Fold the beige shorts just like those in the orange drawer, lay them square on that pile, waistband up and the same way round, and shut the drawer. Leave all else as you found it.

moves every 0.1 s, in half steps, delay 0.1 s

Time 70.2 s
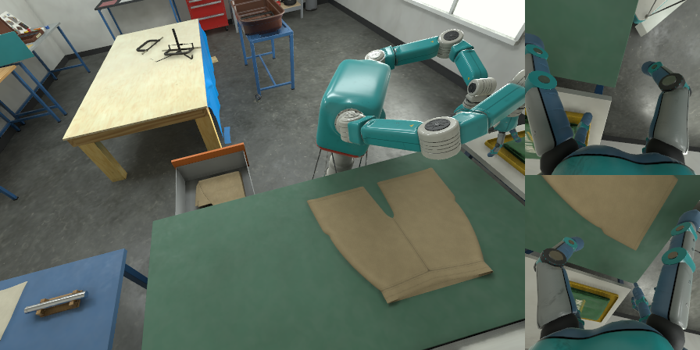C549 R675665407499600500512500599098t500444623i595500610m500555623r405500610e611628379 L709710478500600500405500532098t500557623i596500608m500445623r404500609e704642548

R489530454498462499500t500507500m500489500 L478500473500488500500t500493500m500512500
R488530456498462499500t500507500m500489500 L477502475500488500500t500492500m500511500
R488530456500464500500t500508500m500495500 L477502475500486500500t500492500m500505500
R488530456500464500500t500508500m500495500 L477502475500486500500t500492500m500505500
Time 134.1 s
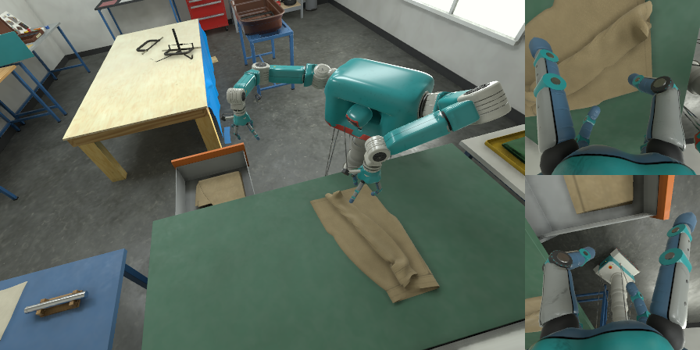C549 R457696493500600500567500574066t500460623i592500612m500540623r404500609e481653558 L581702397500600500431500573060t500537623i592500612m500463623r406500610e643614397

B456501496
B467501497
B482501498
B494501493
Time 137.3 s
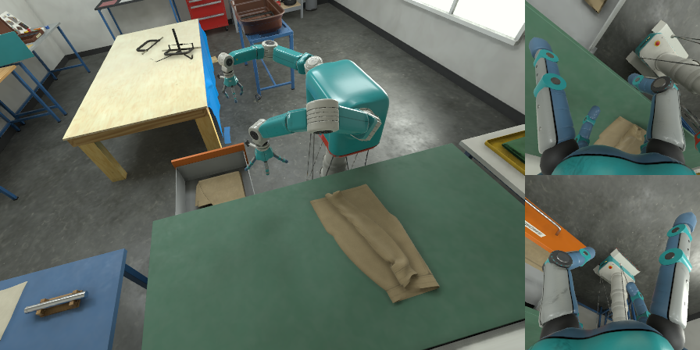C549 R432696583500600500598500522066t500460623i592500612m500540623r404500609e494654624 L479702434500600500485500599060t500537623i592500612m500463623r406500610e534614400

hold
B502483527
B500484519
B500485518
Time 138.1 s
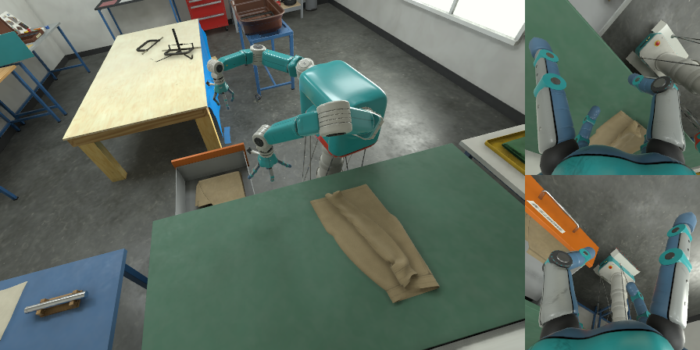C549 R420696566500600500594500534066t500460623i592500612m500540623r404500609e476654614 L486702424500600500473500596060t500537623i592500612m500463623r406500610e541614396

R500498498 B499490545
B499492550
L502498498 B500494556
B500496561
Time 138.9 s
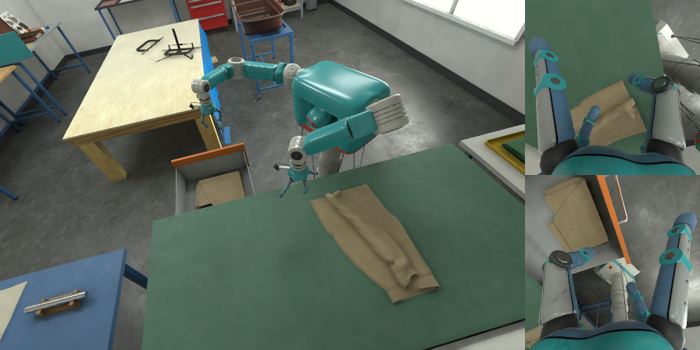C549 R409696515500600500578500563066t500460623i592500612m500540623r404500609e446654581 L518702403500600500443500582060t500537623i592500612m500463623r406500610e577614394

L503498499 B501507579
R501498498 B501510581
B501512583
B501515582
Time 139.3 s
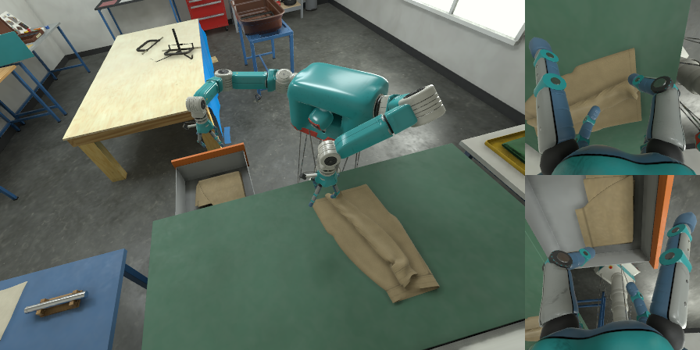C549 R411696477500600500560500580066t500460623i592500612m500540623r404500609e432654551 L544702394500600500425500566060t500537623i592500612m500463623r406500610e603614400

B501518580
B502521581
B502524581
B502527574
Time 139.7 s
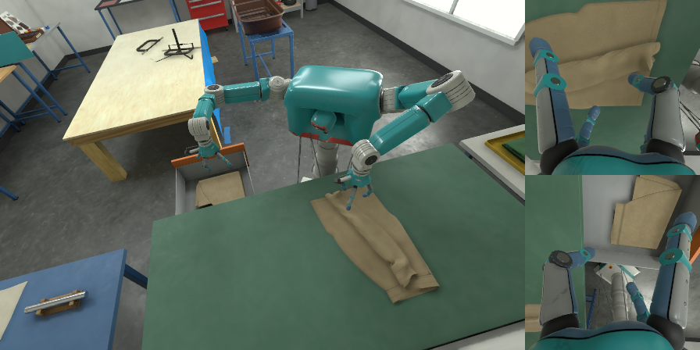C549 R423696436500600500537500593066t500460623i592500612m500540623r404500609e424654514 L574702392500600500410500544060t500537623i592500612m500463623r406500610e628614413

B501530568
B501533569
B500536568
B500538564
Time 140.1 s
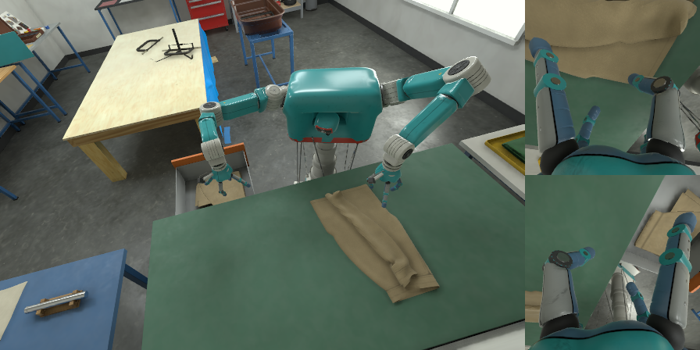C549 R443696402500600500513500599066t500460623i592500612m500540623r404500609e425654476 L600702395500600500402500520060t500537623i592500612m500463623r406500610e648614429

B500541559
B500545553
B499547546
B499550541
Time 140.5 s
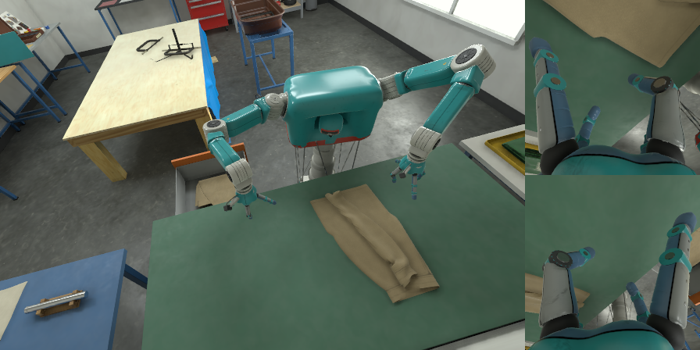C549 R469696375500600500491500600066t500460623i592500612m500540623r404500609e435654443 L623702403500600500400500498060t500537623i592500612m500463623r406500610e662614448

R499496504 B498553535
B498555530
B497556529
B497558524
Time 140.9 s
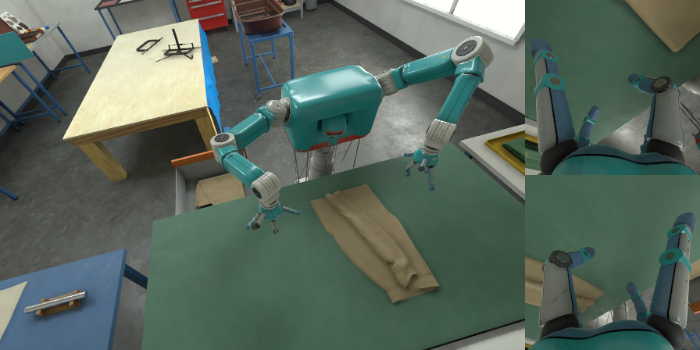C549 R490696359501600500475500597066t500460623i592500612m500540623r404500609e446654420 L637702411500600500402500482060t500537623i592500612m500463623r406500610e670614463

B497560523
B497560530
B498561529
B499562529
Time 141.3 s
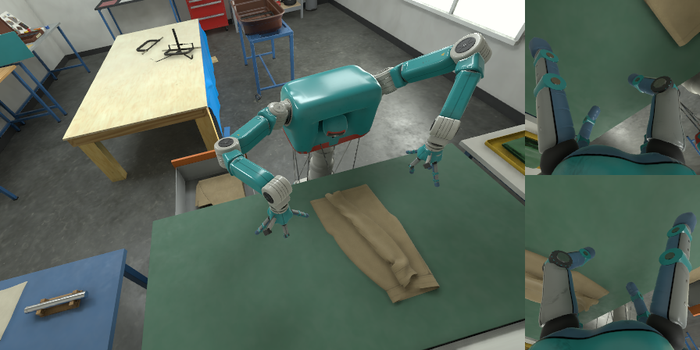C549 R496696356500600500471500596066t500460623i592500612m500540623r404500609e451654413 L641702414500600500402500478060t500537623i592500612m500463623r406500610e671614469

B501563522
hold
R498498502
hold
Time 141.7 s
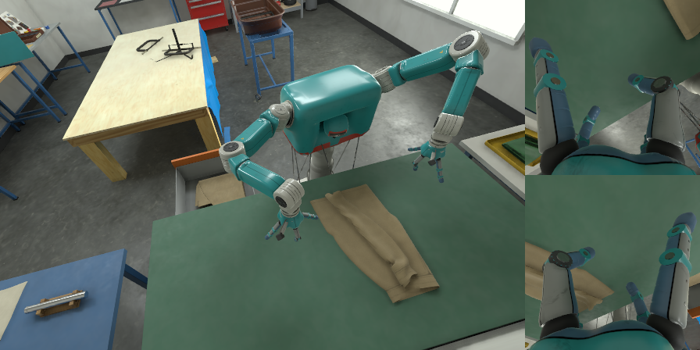C549 R502696353500600500467500594066t500460623i592500612m500540623r404500609e455654407 L645703418500600500403500474060t500537623i592500612m500463623r406500610e673614475

L498494502
hold
L502500500
hold
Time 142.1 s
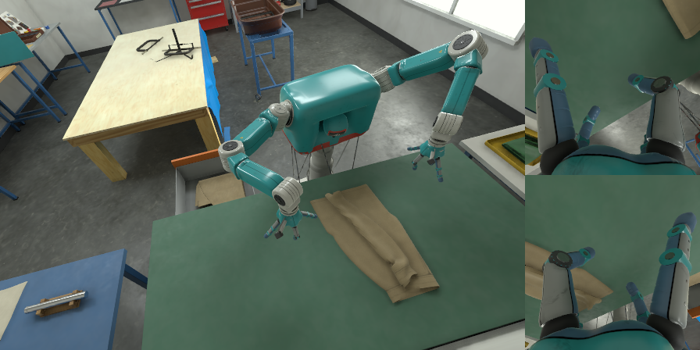C549 R504696353500600500465500594066t500460623i592500612m500540623r404500609e455654408 L645702419500600500404500472060t500537623i592500612m500463623r406500610e673614476

hold
L498496502
R498496502
R500496502 B501500503
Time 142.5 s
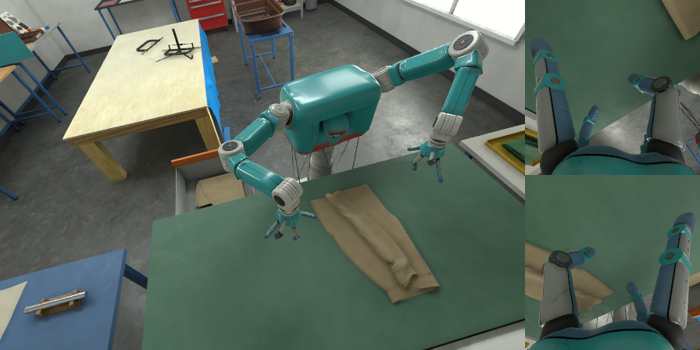C549 R502696354500600500467500594066t500460623i592500612m500540623r404500609e455653408 L644702418500600500403500474060t500537623i592500612m500463623r406500610e673614475

B510499507
R508498504 B524500502
B535500492
B528498481
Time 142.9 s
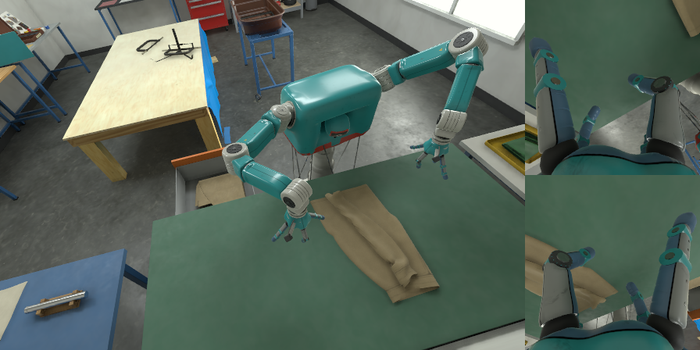C549 R510695348500600500463501593066t500460623i592500612m500540623r404500609e460653401 L650702418500600499405500470060t500537623i592500612m500463623r406500610e675614476

B514498486
hold
hold
hold
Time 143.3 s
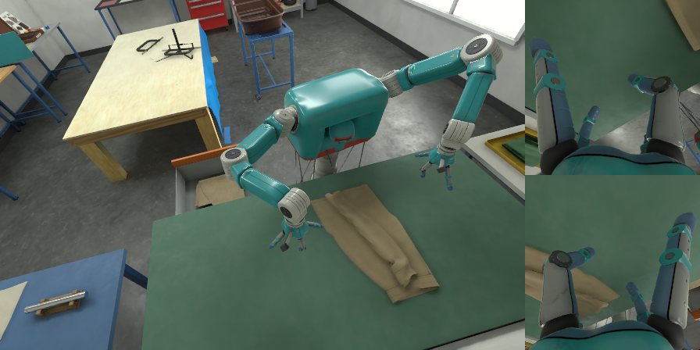C549 R506695345501600499466501594066t500460623i592500612m500540623r404500609e458653399 L648702410500600500404500474060t500537623i592500612m500463623r406500610e677613466

hold
hold
hold
hold
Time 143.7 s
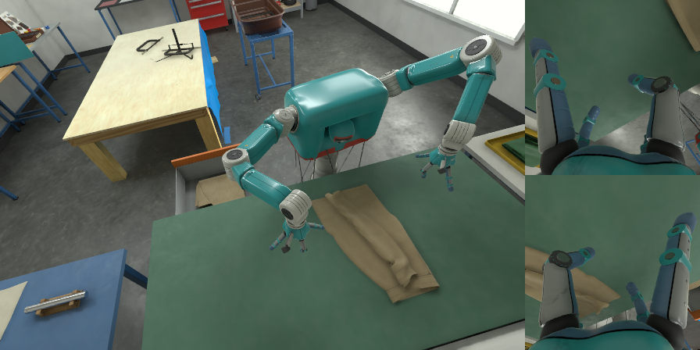C549 R507696344500600500466500594066t500460623i592500612m500540623r404500609e459654398 L649702409500600500404500473060t500537623i592500612m500463623r406500610e677614465

hold
hold
R526498522502502492500 B500500500
R551498545502504484500
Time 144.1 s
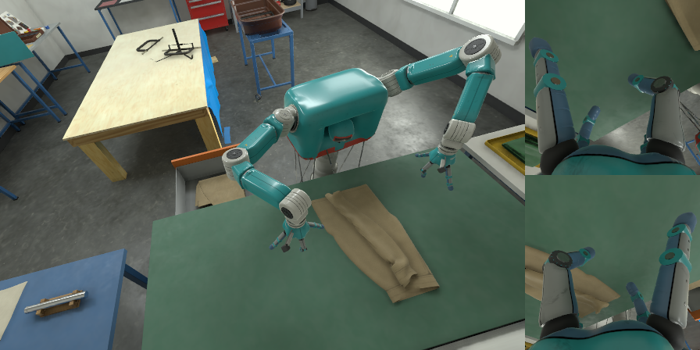C549 R508696344501600500466500594066t500460623i592500612m500540623r404500609e459654398 L649703409500600500404500473060t500537623i592500612m500463623r406500610e677614466

R563500551504504482500i502500498
R563502547504504482500
R561502549504506482500
R561502551504506480500i502500498 L498496502
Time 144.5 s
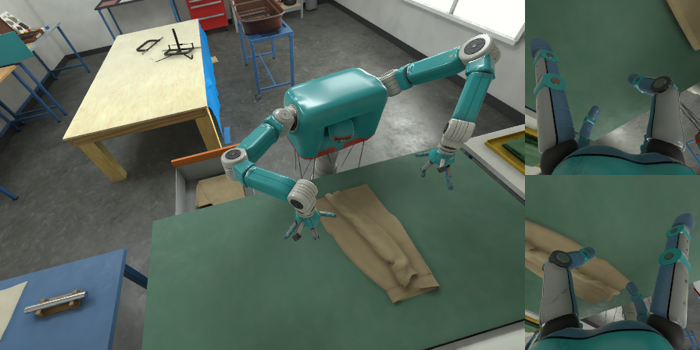C549 R521697354514599503469502595066t500460623i591500613m500540623r404500609e458655398 L649702409500600500404500473060t500537623i592500612m500463623r406500610e677614466

R563500551504504480500
R563502549504504482500
R563502549506504482500i504500497
R563502549504504480500
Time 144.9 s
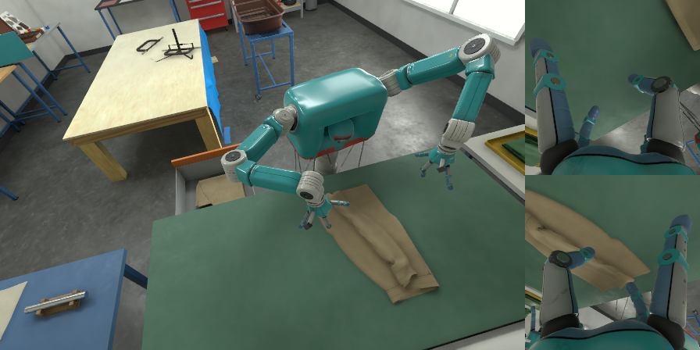C549 R535698365527596505473502596066t500460623i590500614m500540623r404500609e458657398 L649702409500600500404500473060t500537623i592500612m500463623r406500610e677614466

R561502549504504480500
R561502549504504482500i503500497
R563500549504504482500i503500497
R563502549504506480500i503500497
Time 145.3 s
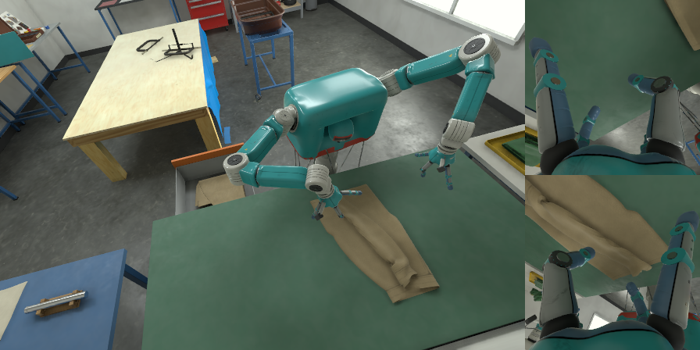C549 R549699375540591508477502597066t500460623i593500611m500540623r404500609e460660397 L649702409500600500404500473060t500537623i592500612m500463623r406500610e677614466

R563502549504506480500i502500498
R563502549504504482500e518514488
R563502549504504482500e520512488
R563502551504504480500i502500498
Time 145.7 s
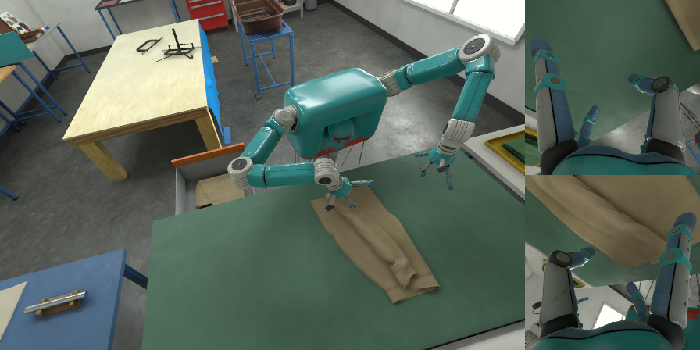C549 R562700386552585509481502598066t500460623i592500612m500540623r404500609e463664395 L649702409500600500404500473060t500537623i592500612m500463623r406500610e677614466

R563502551504504480500i504500496
R563504549504504482500
R563502549504504482500
R559506551504504482500
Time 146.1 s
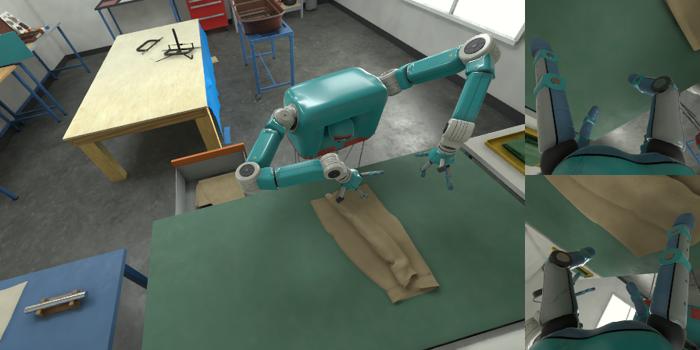C549 R576700396564576510484501599066t500460623i592500612m500540623r404500609e470668392 L649702409500600500404500473060t500537623i592500612m500463623r406500610e677613465

R545518553504504480500
R531534554502504478500
R519546558502502478500
R511552556502502480500
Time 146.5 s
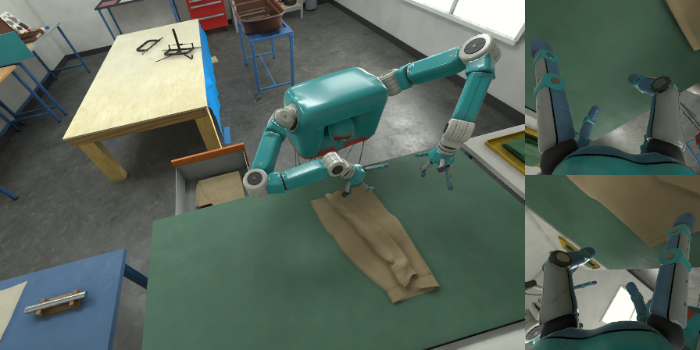C549 R586706407575566510487500599066t500460623i592500612m500540623r404500609e475677391 L649702409500600500404500473060t500537623i592500612m500463623r406500610e677613465

R500560538502502484500e482568526
R490564520500500488500e474554528
R488542506500500494500
L500496502
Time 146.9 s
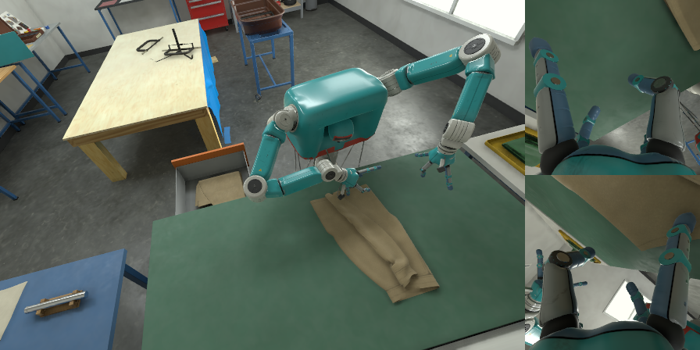C549 R585719414581557510487500599066t500460623i592500612m500540623r404500609e472691396 L649702409500600500404500473060t500537623i592500612m500463623r406500610e677614465

hold
hold
hold
hold
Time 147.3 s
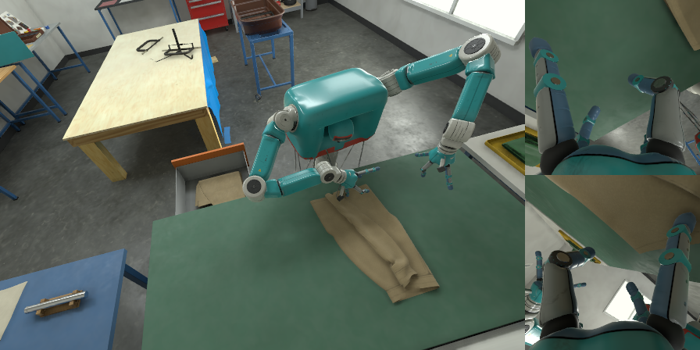C549 R585719414581557510488500599066t500460623i592500612m500540623r404500609e470692397 L649702409500600500404500473060t500537623i592500612m500463623r406500610e677614466

R500498502 L500498502
hold
R500500500
hold
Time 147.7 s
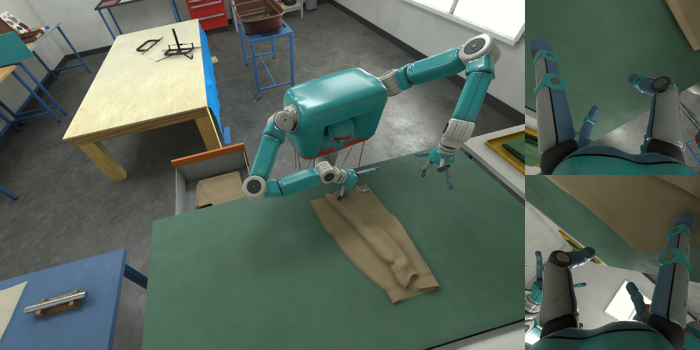C549 R585719414581557510488500599066t500460623i592500612m500540623r404500609e470692397 L649702409500600500404500473060t500537623i592500612m500463623r406500610e677614466

hold
hold
R488496500500502500500
R478496498
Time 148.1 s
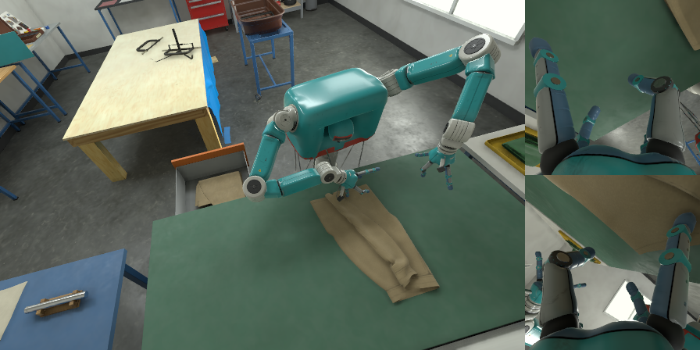C549 R585719414581557510488500599066t500460623i592500612m500540623r404500609e470692397 L649702409500600500404500473060t500537623i592500612m500463623r406500610e677614466

R472496498500502498500
R472496496
R472496496500502500500
R474496496500502500500
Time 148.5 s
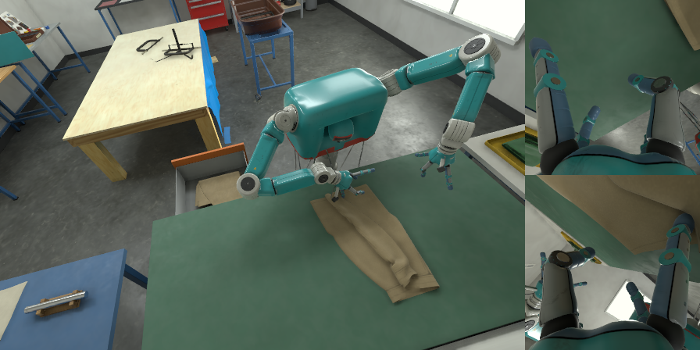C549 R579719413582557509489500599066t500460623i592500612m500540623r404500609e464691399 L649702409500600500404500473060t500537623i592500612m500463623r406500610e677614465

R474496496500502498500
R472498496500502498500
R472496496e472476512
R474496494500502498500e472476512
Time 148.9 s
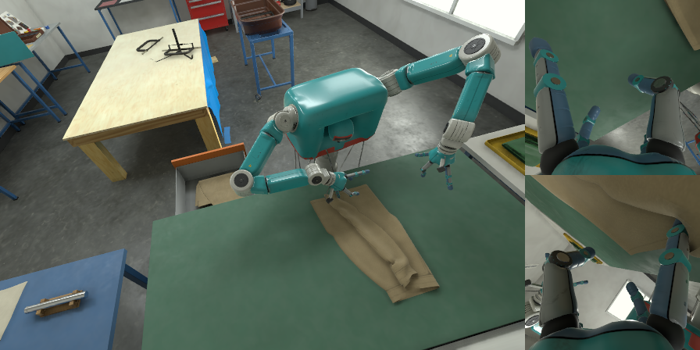C549 R574719412583556508491500600066t500460623i592500612m500540623r404500609e458688402 L649702409500600500404500473060t500537623i592500612m500463623r406500610e677614465

R474496492500504498500e476478514
R474496490500504498500e474482516
R474496490
R474496490500502498500
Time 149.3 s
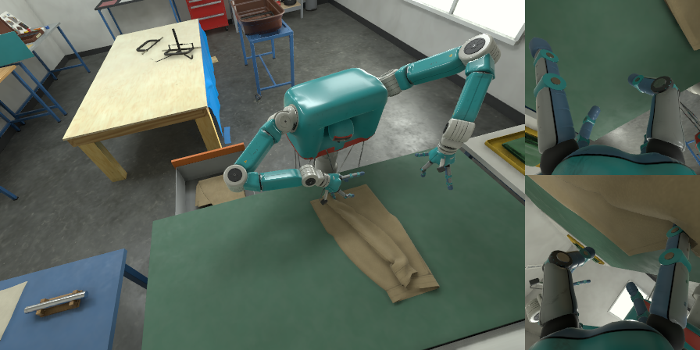C549 R568718409583555506493500600066t500460623i592500612m500540623r404500609e452683405 L649702409500600500404500473060t500537623i592500612m500463623r406500610e677614466

R474496490500502498500i505500496
R474496492500502498500i505500495
R476496490500502498500i506500494
R478496488500500496500
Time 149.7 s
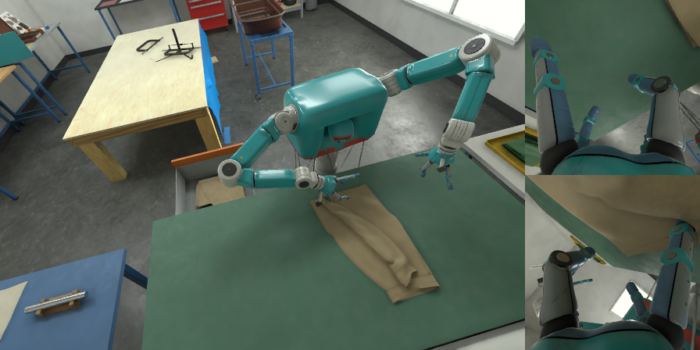C549 R563718407584553505495500600066t500460623i594500611m500540623r404500609e447678408 L649702409500600500404500473060t500537623i592500612m500463623r406500610e677614466

R478496486500500496500i502500498
R476494486498500496500
R476494486
R478496486500500498500i502500498e490476510
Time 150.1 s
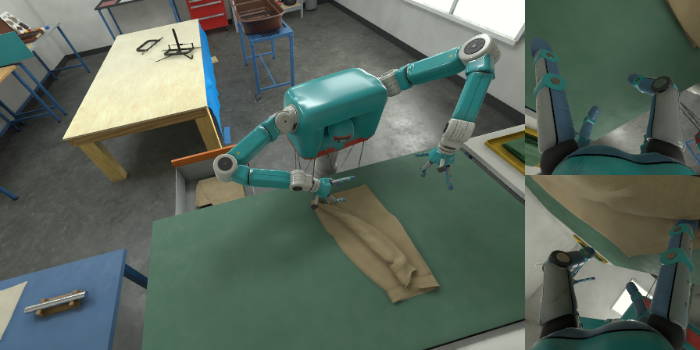C549 R558717404586551504495500600066t500460623i593500611m500540623r404500609e443673411 L649702409500600500404500473060t500537623i592500612m500463623r406500610e677614466

R488496492i502500498e496484504
R496496498500500498500i502500498
Ri502500498
Ri502500498
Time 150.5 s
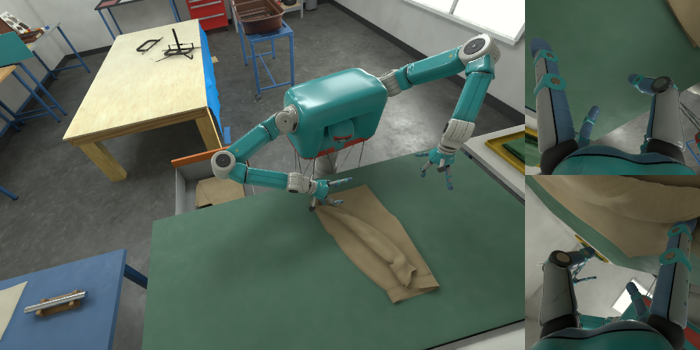C549 R556717402586550505495500600066t500460623i592500612m500540623r404500609e442670412 L649702409500600500404500473060t500537623i592500612m500463623r406500610e677614466

Ri504500496
R498498500
R486498498
R474496496
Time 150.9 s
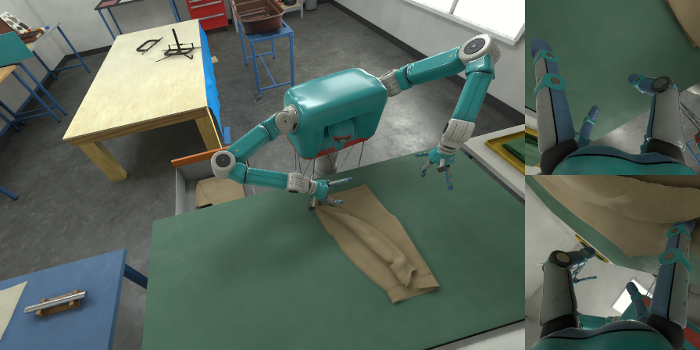C549 R556717402587550505495500600066t500460623i592500612m500540623r404500609e441670412 L649702409500600500404500473060t500537623i592500612m500463623r406500610e677614466

R468496494
R470496494
R472492494
R474486496
